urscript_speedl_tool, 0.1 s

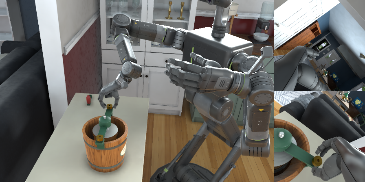R -109 722 1099, 0 100 0, -99 0 11, 36, tips 15 21 124, 24 72 125, 6 73 125, -10 41 59, -22 40 54. L 137 284 672, -74 -16 66, 65 11 75, 96, tips 15 12 123, 21 -106 124, 4 -106 125, -13 -107 122, -28 -104 102. Base. Camera 964, 2 50 87, 100 -4 0

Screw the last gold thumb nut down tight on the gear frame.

speedl(in_tool([-0.005, 0.000, 0.006, 0.00, -0.01, -1.91]), a=5) # right
rq_move(158) # right
set_thumb([0.000, 0.000, 0.000]) # right
set_index([0.000, 0.000, 0.000]) # right
set_middle([0.000, 0.000, 0.000]) # right
set_ring([0.000, 0.000, 0.000]) # right
set_little([0.000, 0.012, -0.005]) # right
speedl(in_tool([0.000, 0.000, 0.000, 0.00, 0.00, 0.00]), a=5) # left
rq_move(0) # left
set_thumb([0.000, 0.000, 0.000]) # left
set_index([0.000, 0.000, 0.000]) # left
set_middle([0.000, 0.000, 0.000]) # left
set_ring([0.000, 0.000, 0.000]) # left
set_little([0.000, 0.000, 0.000]) # left
set_base([0.000, 0.000, 0.00])
